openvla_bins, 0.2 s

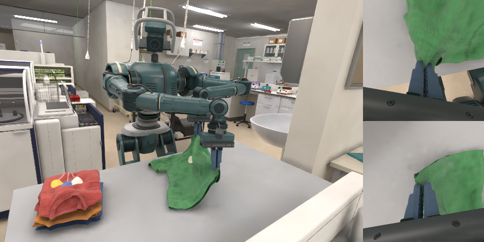R 121 161 715, -2 99 11, -99 -1 -13, 4. L 79 69 1028, -6 96 28, -99 -3 -13, 3. Base. Camera 1292, 6 -96 -27

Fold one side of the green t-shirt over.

128 125 126 128 130 129 15 130 125 126 127 130 127 1 128 128 128
